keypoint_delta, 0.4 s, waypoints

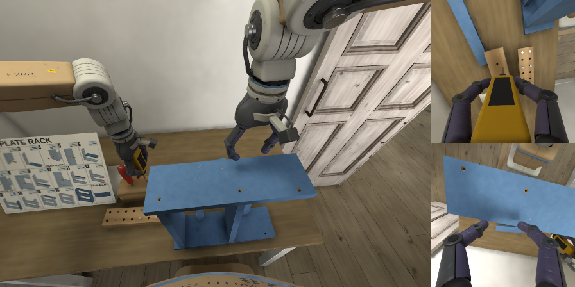R 79 302 242, 0 100 0, -96 0 -28, 52, tips 0 -35 146, 0 34 147. L -246 486 328, 1 100 0, -6 1 -100, 35, tips 0 25 145, 0 -26 146. Base. Camera 706, 0 75 66, 100 0 0

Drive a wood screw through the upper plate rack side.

R499500499504499502495499499i500500500 L466517422479500521521500475t500462480i500552467 B500500500
